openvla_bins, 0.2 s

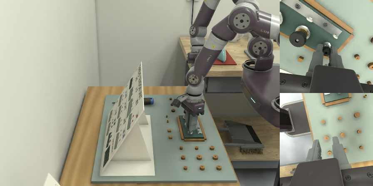R 269 -66 1557, 0 100 9, -100 -1 1, 27. L 208 135 1356, -2 90 44, 40 41 -82, 17. Base. Camera 781, 0 -90 -44

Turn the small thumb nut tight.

128 128 128 128 128 128 73 128 128 128 127 196 161 26 128 128 128
